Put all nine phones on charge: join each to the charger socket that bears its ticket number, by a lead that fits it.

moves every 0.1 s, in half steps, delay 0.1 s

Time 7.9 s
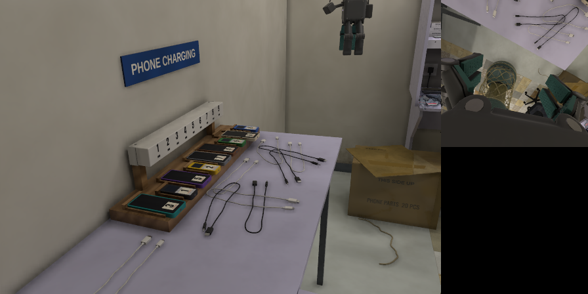C521 R595531516500600501522499597112e690448584

hold
B504500505
B516500519
R495502497 B530501536
B542502551
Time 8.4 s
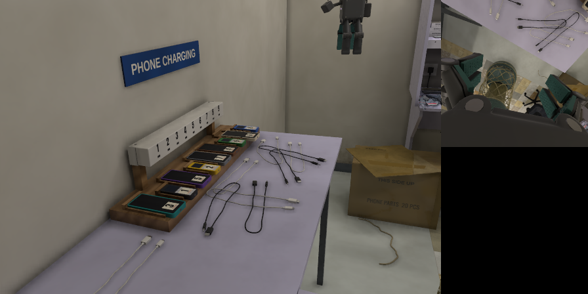C521 R587530509499600501517500599112e677448583

R490506495 B550503560
B553503562
B551503559
B544502551
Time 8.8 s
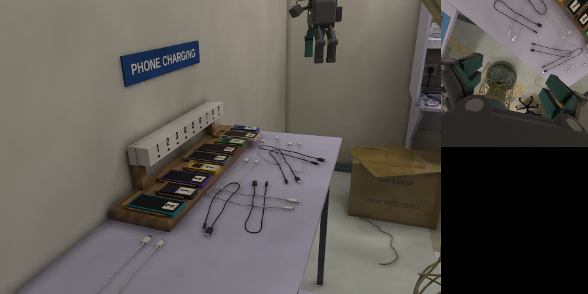C521 R559531481500600501498499600112e635448571

B532501537
R507496502 B518501520
hold
R507494504
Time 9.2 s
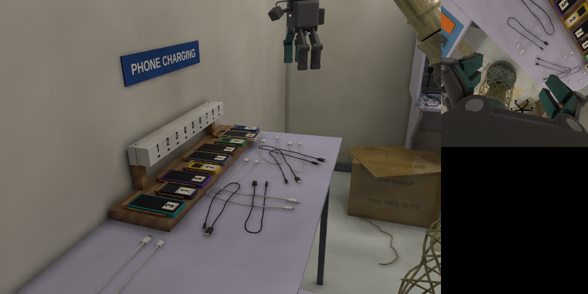C521 R549531470500600501491499600112e619448564

hold
hold
hold
hold
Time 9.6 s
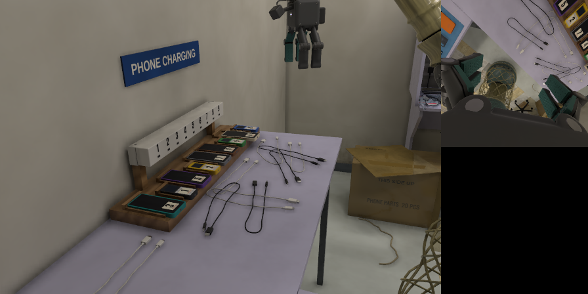C521 R549531470500600501491499600112e619448565

hold
hold
R498504499
R484520496500494500500
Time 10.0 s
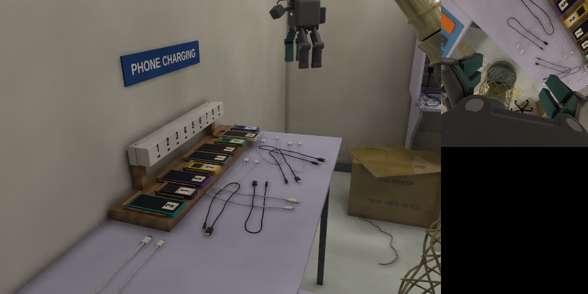C521 R549531470500600501491499600112e619448564

R469542495500488500460
R450570492500478500460
R437588492500468500460e428552490
R430598490500460500460e418564491
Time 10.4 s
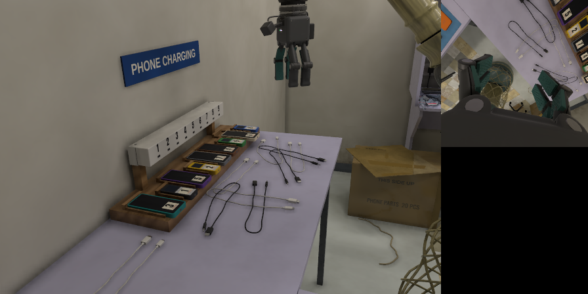C521 R541542469500600501479499598075e613452563

R428600490500454500480e417568489
R428602488499448502500e421572486
R428602488499444502500e425578487
R428602488499442502500e426582484
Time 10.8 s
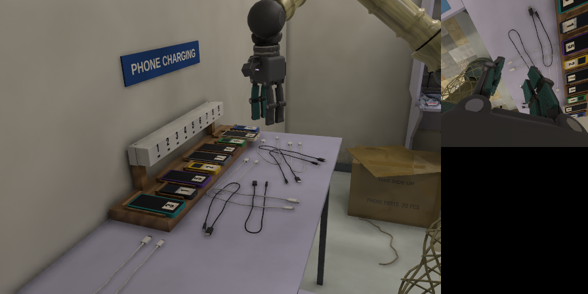C521 R524567467500600500442500581048e591471559

R426602489499442502500e430584483
R426600489499442502500e435586480
R428600490500442500500e439588477
R428602490501444502500e444588473
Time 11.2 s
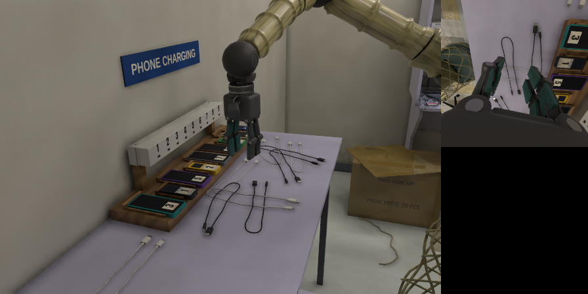C521 R508589465501600500413501549048e576490555

R428602488499446502500e450588473
R428602488499452502500e453592468
R428598490499458502500e459588466
R435592490501466502500e466580462
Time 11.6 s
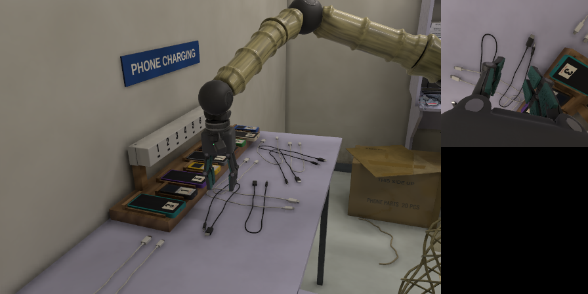C521 R492611463501600500401501515048e565510548

R445576491501474502500e473568466
R462554492499486502500
R476532497499494502500
R489514499
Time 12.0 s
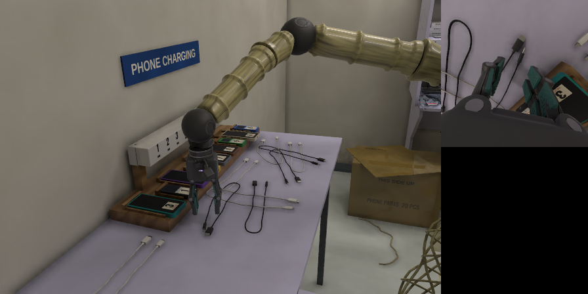C521 R483623462501600500400501502048e561521542

hold
R499498498
hold
hold
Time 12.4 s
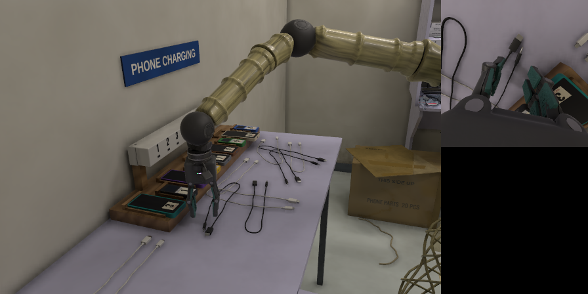C521 R483624461500600500400500502048e561522541

hold
R502512514500504500468
R505526524500508500500
R504536513500508500500
R500538494500506500500
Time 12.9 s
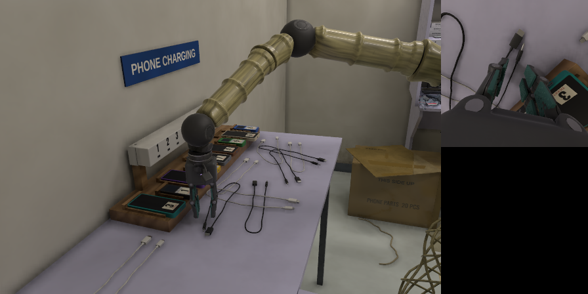C521 R483628464500600500400500506016e561523543

R499526482e494522485
R500510479
R500500487
hold
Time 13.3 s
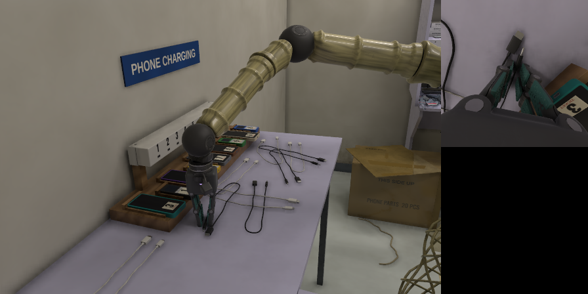C521 R483632461500600500400500508016e560526540

hold
R500500500
hold
R500502500
R500504500
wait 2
R500504500500500500484
